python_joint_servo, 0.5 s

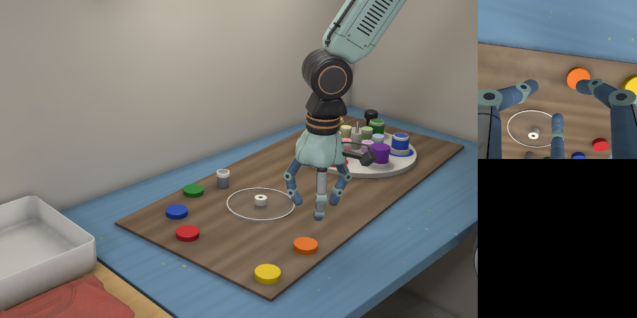R joints -37 18 124 -12 31 -20, 293 237 85, 0 -1 -100, 39 92 0, 58, tips 0 -37 146, 32 19 147, -32 19 147. Torso joints 230. Base. Camera -228 1122 628, 57 -71 -41, -78 -63 1
arm.servo_j([-0.649, 0.310, 2.162, -0.215, 0.544, -0.348])
arm.gripper.move(0.058)
arm.move_thumb(0.000, -0.037, 0.146)
arm.move_index(0.032, 0.019, 0.147)
arm.move_middle(-0.032, 0.019, 0.147)
torso.move(0.230)
base.move(0.000, 0.000, 0.000)

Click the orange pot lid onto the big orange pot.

arm.servo_j([-0.728, 0.362, 2.099, -0.212, 0.559, -0.275])
arm.move_middle(-0.032, 0.018, 0.147)
